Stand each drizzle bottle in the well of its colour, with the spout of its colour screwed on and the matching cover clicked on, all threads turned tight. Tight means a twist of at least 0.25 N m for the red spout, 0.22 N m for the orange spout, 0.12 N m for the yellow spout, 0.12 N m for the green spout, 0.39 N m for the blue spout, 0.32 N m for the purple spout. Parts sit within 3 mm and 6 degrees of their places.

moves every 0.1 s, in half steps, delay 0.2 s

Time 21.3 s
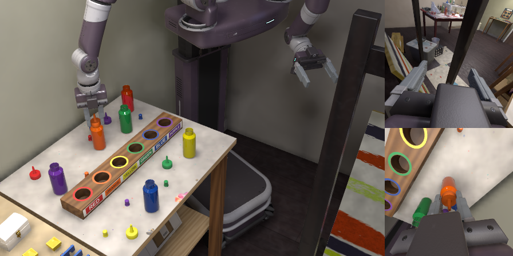C538 R426724539500600500402500483032e454607561 L613699564526526407404500473094e606622591

R500504503500608500500
R500504503500608500500
R500504503500608500500
R502504504500608500500
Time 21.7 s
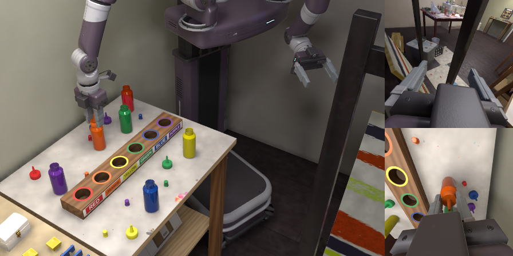C538 R426724539500600500421500561032e454607562 L613699564526526407404500473094e606622591

R502504504500608500500
R503504505500608500500
R503504505500608500500
R503504505500610500500
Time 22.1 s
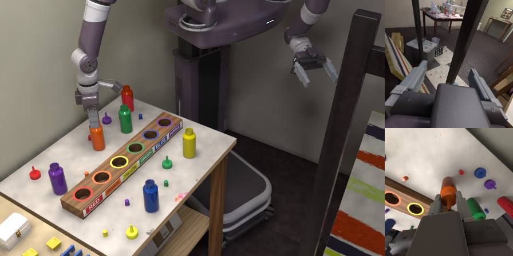C538 R426724539500600500490500600032e454607562 L613699564526526407404501473094e606622591

R505504504498608499500
R505504504498608499500
R505504504500610500500
R504504501500608500500
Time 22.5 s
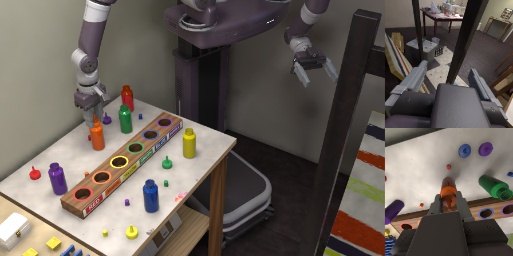C538 R426724540499600500573500568032e454607562 L613699564526526407404501473094e606622591

R504504501500608500500
R504504501497610500500
R503504503499610502500
R502504501499600502500
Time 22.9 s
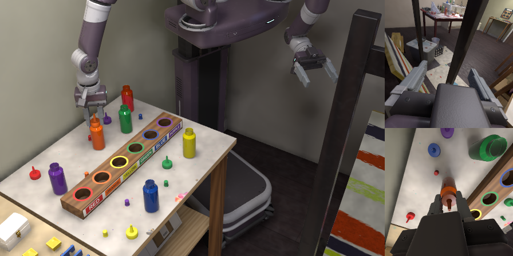C538 R426724540500600501600500503032e454607562 L613699564526526407404500473094e606622591

R503504500500564500500
R502504501500522500500
R502504501
hold
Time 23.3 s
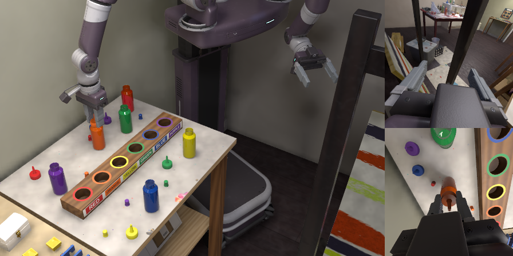C538 R426724540500600501580500439032e454607562 L613699564526526407404500473094e606622591

R502502501 L500498500499500502474
R502494501 L495498496
R503482500 L489498491500504500500
R511456499500488500500 L477498481500508500500
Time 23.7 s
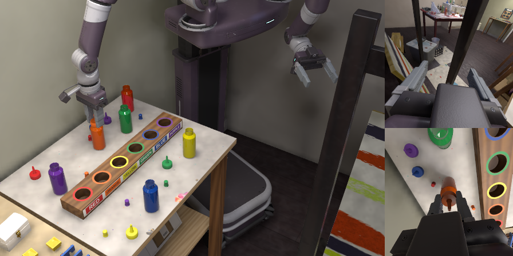C538 R426724540500600501579500438032e454607562 L613699564526526407404500473076e606622591

R524436499500470500500 L465498473500512500500
R541440495500440500500 L449498462500516500500
R555454491501414498500 L432500453500520500500
R557470491501404498500 L416498447500524500500
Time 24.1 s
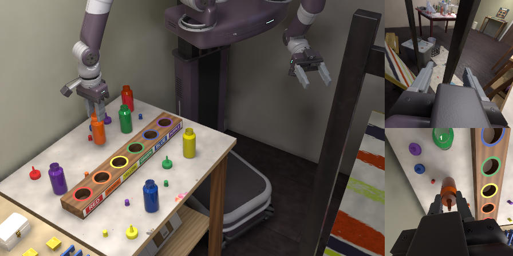C538 R430714539499600500588501453032e460597563 L606699558519526405402500480068e599620589

R556480490500400497500 L402498446502528501500
R555484491500400497500 L394498452502528501500
R555484491500400497500 L390496456500528500500
R555484491500402497500 L386496464500528500500
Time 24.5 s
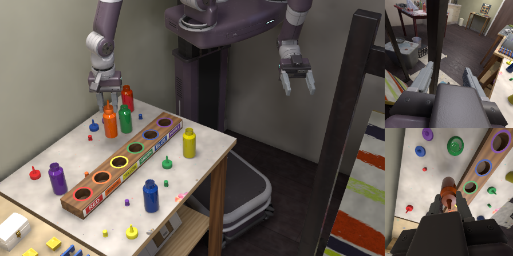C538 R441709537499600500599501515032e466591562 L590699547504526403400500495068e588617587

R555484491501402498500 L383498471500528500500
R553484493501400498500 L386498477500526500500
R553484493500400497500 L396498483500524500500
R553484493500402497500 L416498491500520500500
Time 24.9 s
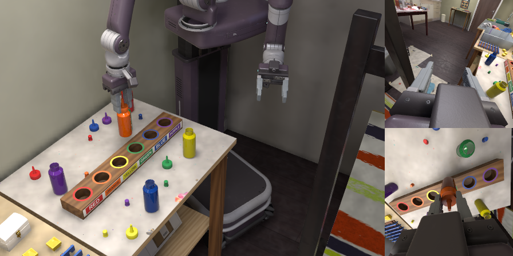C538 R452705535499600500562500579032e474587561 L564699538485525405401500516068e573615588

R555486491501402498500 L433498498500516500500
R555486491500400500500 L455498501501512498500
R552484492500402497500 L475498502
R552484492500402497500 L489500504
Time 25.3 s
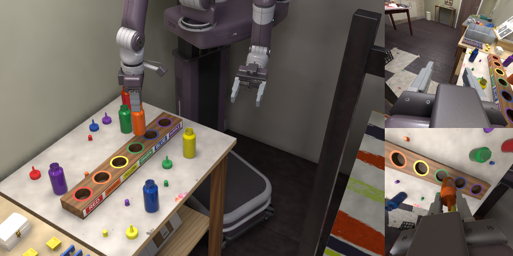C538 R466702533500600501481499598032e484582560 L544699535470525408405500531068e562615591

R551484493500402497500 L497500503
R551486493501402498500 L502498501
R551486493500402500500
R551486493498402499500
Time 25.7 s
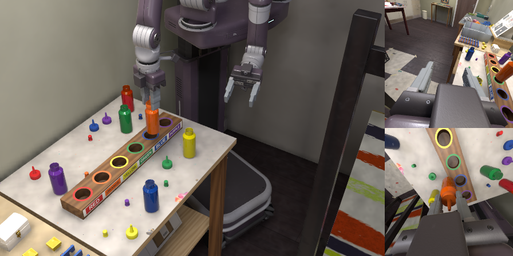C538 R476699531500600500424500565032e489580560 L541699535469526409405500532068e561615591

R552484492500402497500
R551484493501402498500
R549486492501402498500
R549486492500402497500
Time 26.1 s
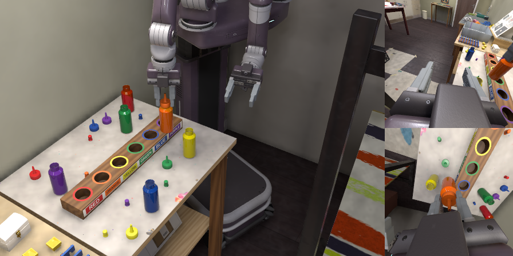C538 R487697529500600500400500495032e496578560 L541699535469526409405500532068e561615591

R551486493498402499500
R551484493500402500500 L500498503499502502500
R549484495501404498500
R551486493500402497500 L500498503500500500500
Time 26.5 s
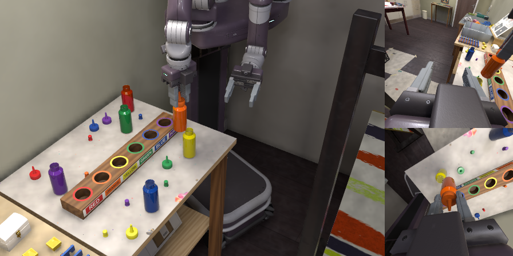C538 R500693527500600501438500421032e505575561 L541699535469526409405500533068e561615591

R549486492500402497500
R549484492501402498500 L500498503
R551484493500402500500
R551486493498402499500
